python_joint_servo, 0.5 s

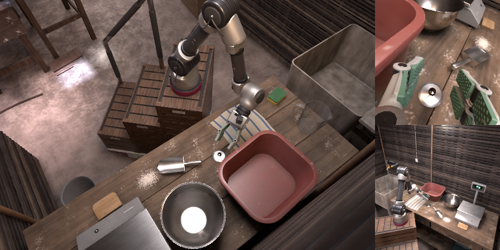R joints 28 22 142 -78 55 -19, 520 -455 127, -38 -71 -59, -88 48 -1, 56. Camera 506 -1032 1233, -13 49 -86, 98 18 -5
arm.servo_j([0.482, 0.389, 2.476, -1.366, 0.966, -0.327])
arm.gripper.move(0.056)

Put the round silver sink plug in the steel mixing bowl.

arm.servo_j([0.503, 0.422, 2.493, -1.419, 0.952, -0.269])
arm.gripper.move(0.050)
